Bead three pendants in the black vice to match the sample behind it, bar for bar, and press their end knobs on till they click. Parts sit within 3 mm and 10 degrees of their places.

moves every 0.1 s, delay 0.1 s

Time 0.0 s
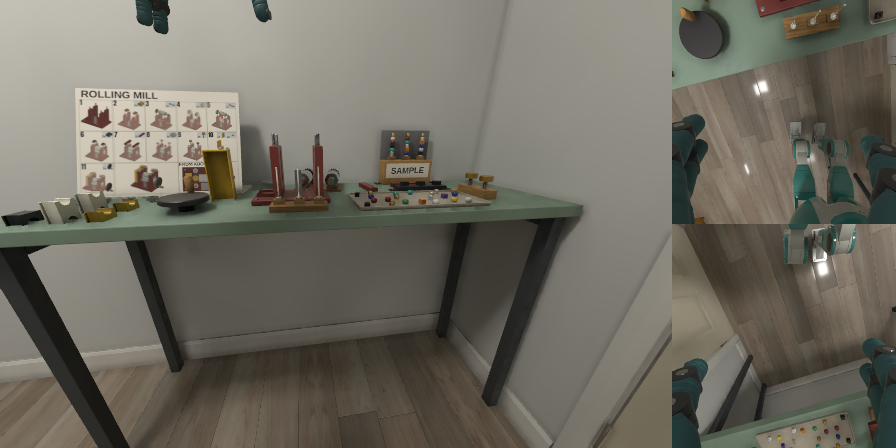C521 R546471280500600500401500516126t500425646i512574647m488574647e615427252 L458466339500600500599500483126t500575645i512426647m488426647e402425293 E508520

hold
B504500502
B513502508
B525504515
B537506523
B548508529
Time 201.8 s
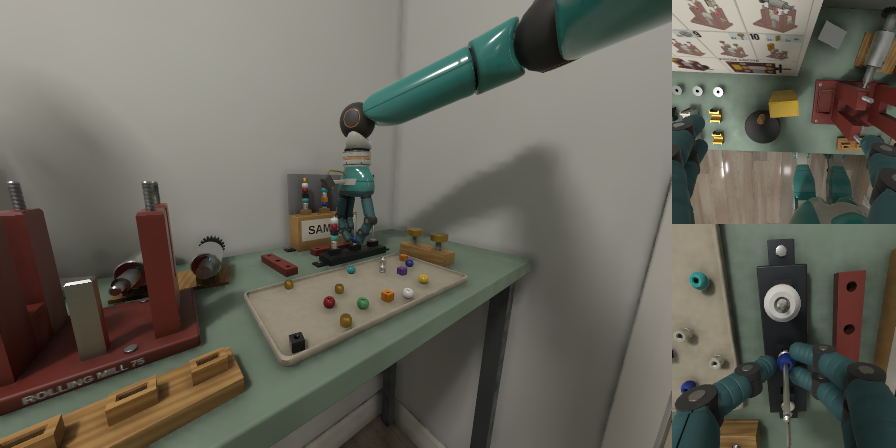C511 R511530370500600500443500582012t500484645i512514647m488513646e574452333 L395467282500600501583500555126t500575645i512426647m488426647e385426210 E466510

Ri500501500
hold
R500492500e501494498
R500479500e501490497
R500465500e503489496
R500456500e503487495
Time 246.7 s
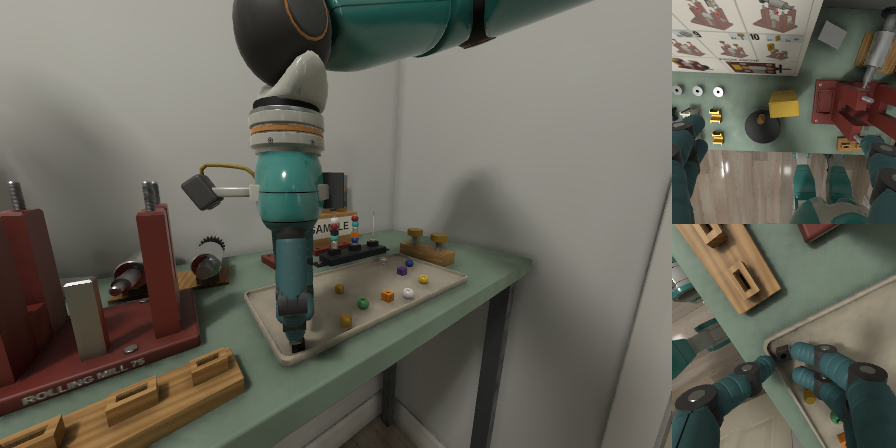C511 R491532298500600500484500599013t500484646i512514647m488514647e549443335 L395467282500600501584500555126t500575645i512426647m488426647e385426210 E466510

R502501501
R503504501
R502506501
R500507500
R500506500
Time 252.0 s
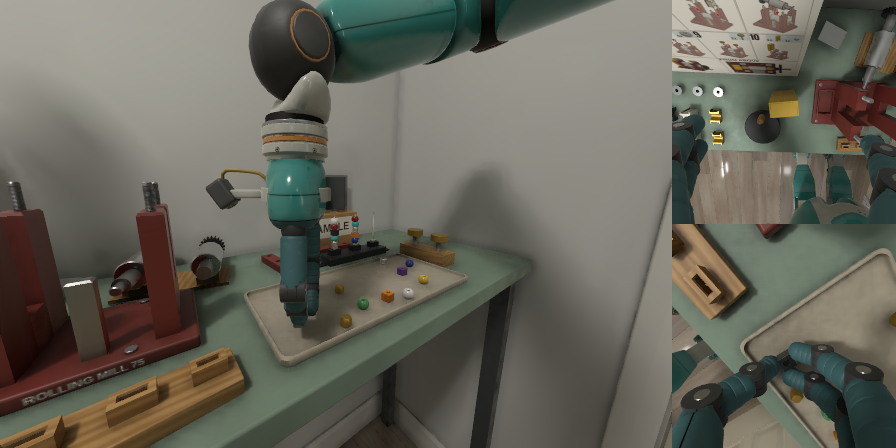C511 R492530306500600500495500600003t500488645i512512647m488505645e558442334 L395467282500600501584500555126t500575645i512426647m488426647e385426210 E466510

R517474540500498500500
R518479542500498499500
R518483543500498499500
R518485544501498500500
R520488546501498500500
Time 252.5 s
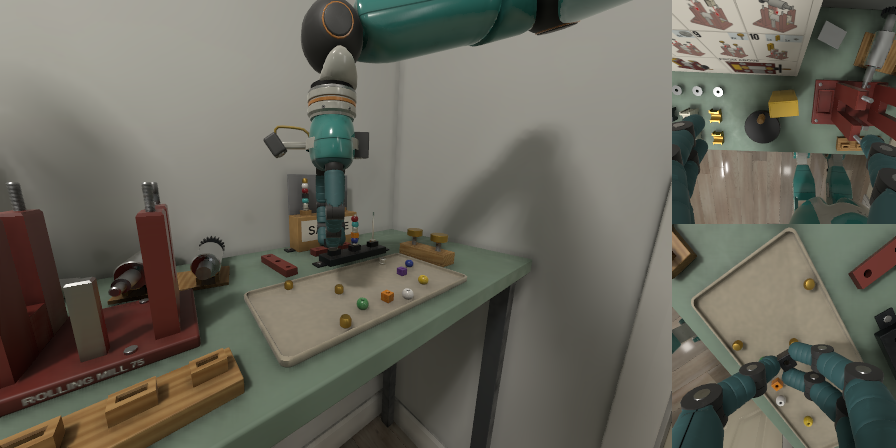C511 R501518328500600500491500600003t500489645i512512647m488505645e576442329 L394467282500600501583500555126t500575645i512426647m488426647e385426210 E466510

R520490546500498500500i500493498
R519491545500498500500
R519492546501498499500e508499496
R520494547501498499500
R520495547501498500500
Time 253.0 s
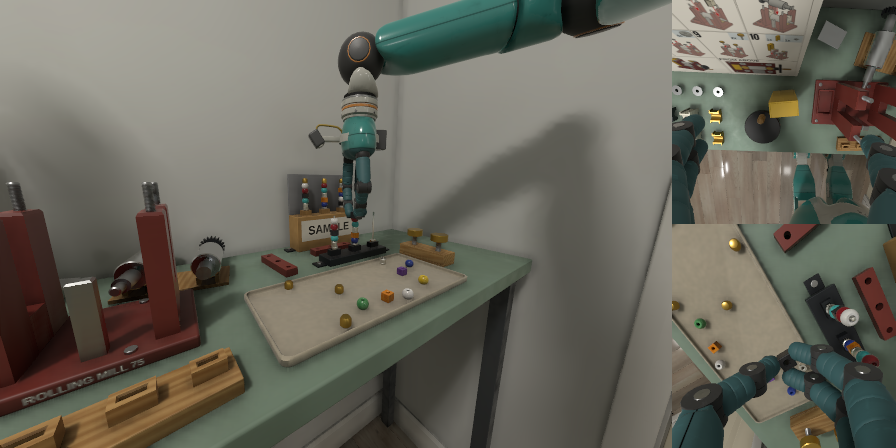C511 R513512356500600500487500599003t500489645i512512647m488505645e582444327 L394467282500600501583500555126t500575645i512426647m488426647e385427210 E466510

R520497546500498500500
R519498545500498500500
R516500539501498500500
R514501532
R508501518501499499500
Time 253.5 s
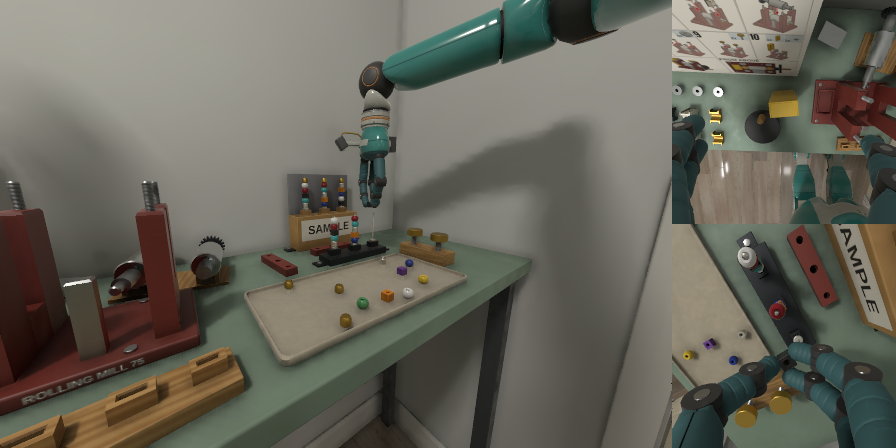C511 R523511378499600500484500599003t500489645i512512647m488505645e580446329 L394467282500600501583500555126t500575645i512426647m488426647e385426210 E466510

hold
hold
hold
R499504497t500504499i500492497
R498507494500501501500
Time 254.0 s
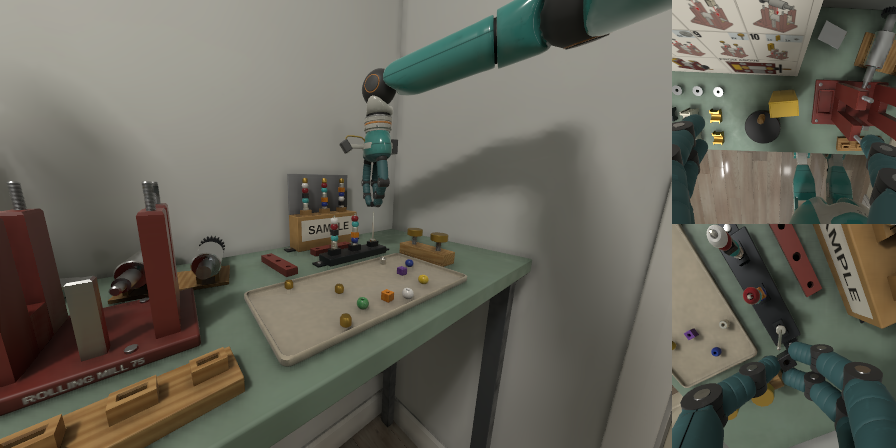C511 R523511379500600500483500599003t500488645i512512647m488505645e580446330 L395467282500600501584500555126t500575645i512426647m488426647e385426210 E466510

R498508495
R499507498500501500500
R500505499
hold
R500500500
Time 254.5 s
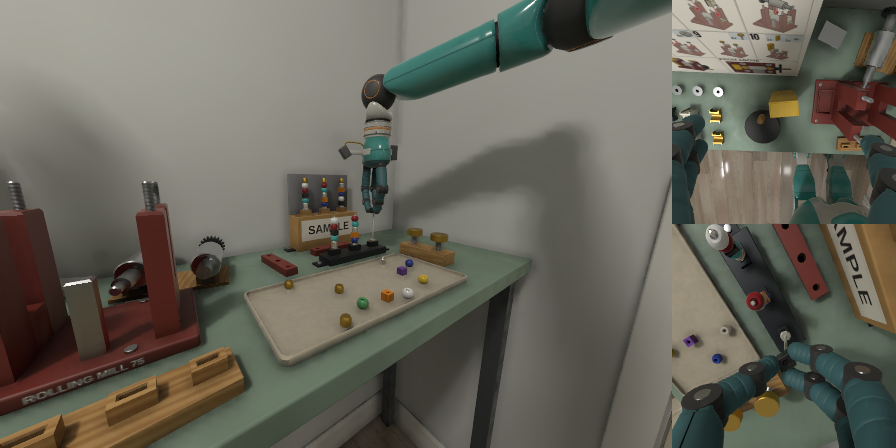C511 R523515378500600500485500599003t500488646i512511647m488505645e580447329 L395467282500600501583500555126t500575645i512426647m488426647e385426210 E466510

hold
R500502500
R500515500e498500501
R500528500
R499530500
R500528500
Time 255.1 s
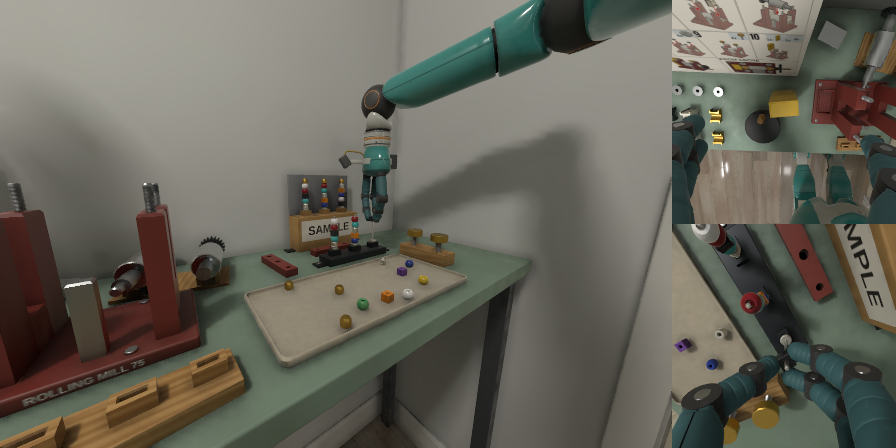C510 R520522378500600500484500599003t500488646i512511647m488505645e577448331 L392466281500600501583500555126t500575645i512426647m488426647e383425210 E466510

R500518500
R500511500
R500505500
hold
hold
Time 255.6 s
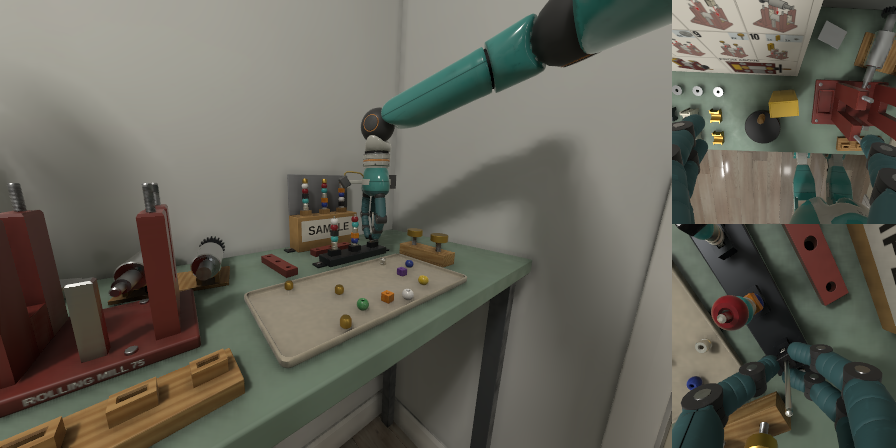C510 R520529378500600500484500599003t500488646i512511647m488505645e576450332 L392466281500600501583500555126t500575645i512426647m488426647e383425209 E466510

Ri500494497
Rt500501499i500498499
Rt500499500i500501500m500501500
Rt500498500i500502500m500503500
Rt500497500i500503500m500504500
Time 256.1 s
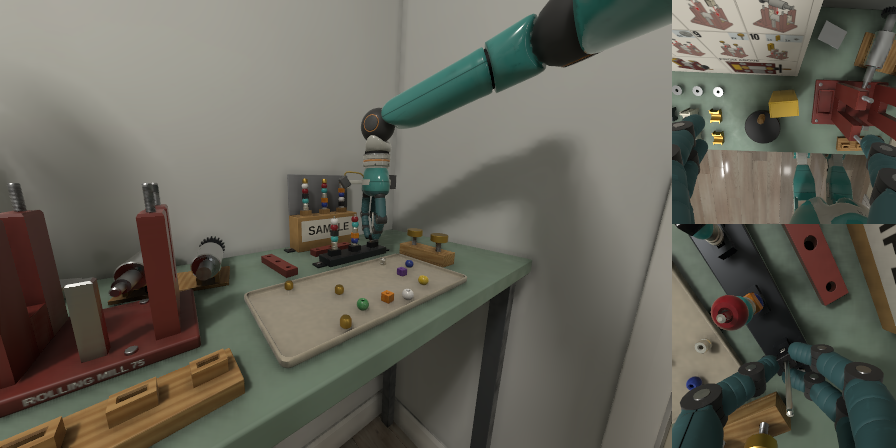C510 R520529378500600500484500599005t500487646i512512647m488506645e576450332 L392466281500600501583500555126t500575645i512426647m488426647e383425209 E466510

Rt500497500i500503500m500504500
Rm500504500
Rt500499500i500501500m500504501
Rm500504502
hold
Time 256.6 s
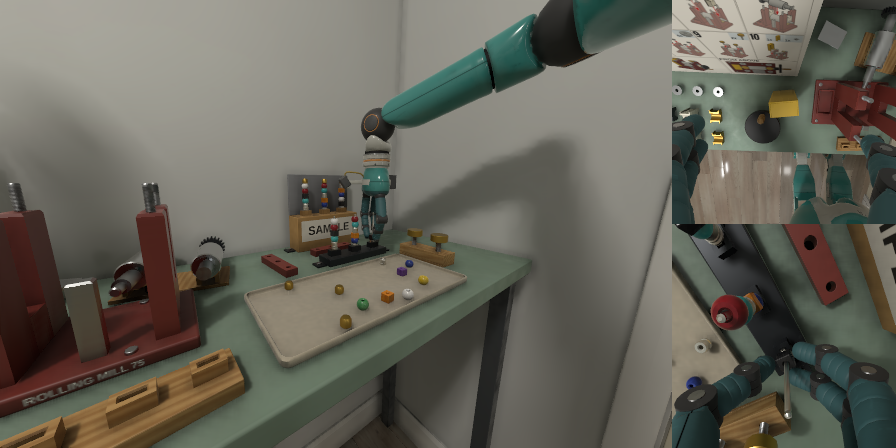C510 R520529378500600500484500599013t500484646i512515647m488512646e577450332 L392466281500600501583500555126t500575645i512426647m488426647e383425209 E466510

R500497500i500499500m500502501
R500486500
R500472500m500501500
R500460500
R500457496500501500500
